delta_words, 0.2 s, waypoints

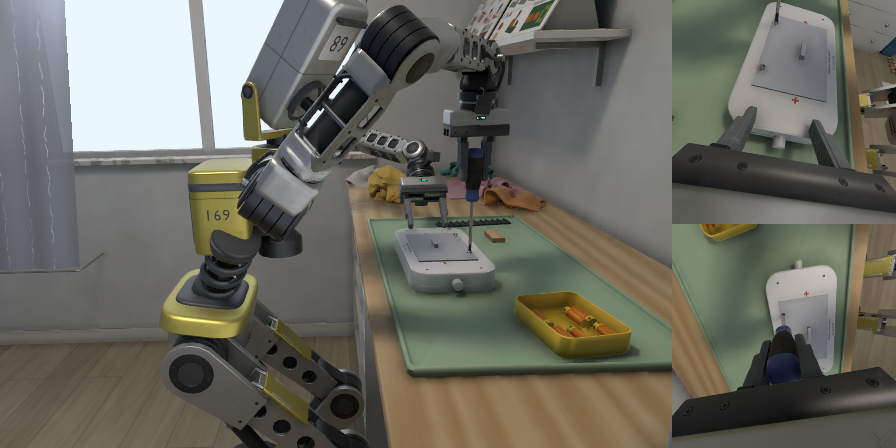R 256 172 944, 0 100 0, -100 0 -10, 29. L 209 320 1145, 1 66 -75, -100 0 -2, 70. Base. Camera 383, -1 27 96, 100 2 0

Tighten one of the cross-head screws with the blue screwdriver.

R right 1 up 4 ccw 42 close 29 L left 1 down 7 tipaway 1 cw 1 B500500500
